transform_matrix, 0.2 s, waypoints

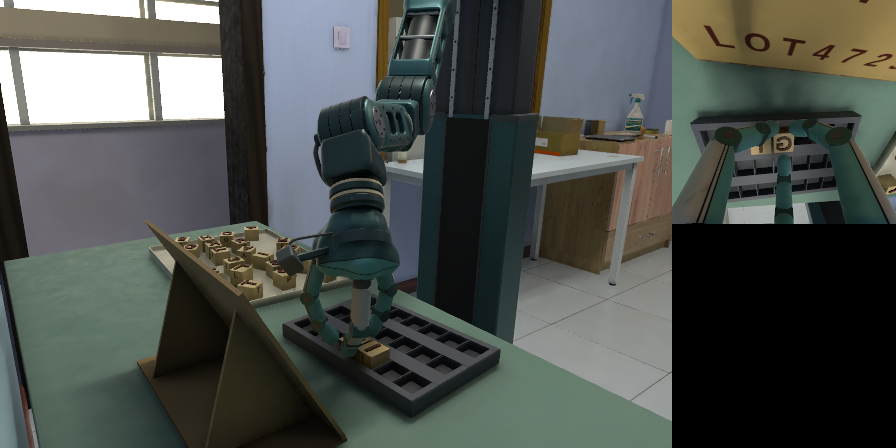R 570 232 46, 0 -12 -99, -56 -83 10, 34, tips 0 -16 152, 14 8 152, -38 22 152. Base. Camera 960 600 332, -69 -68 -27, -70 71 1
matrix: 0.831 -0.556 -0.004 0.570 -0.553 -0.825 -0.115 0.232 0.061 0.098 -0.993 0.046; gripper: 0.034; thumb: 0.000 -0.016 0.152; index: 0.014 0.008 0.152; middle: -0.038 0.022 0.152
base: 0.000 0.000 0.000

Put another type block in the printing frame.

matrix: 0.834 -0.551 -0.009 0.565 -0.548 -0.827 -0.129 0.223 0.064 0.112 -0.992 0.060; middle: -0.038 0.023 0.153
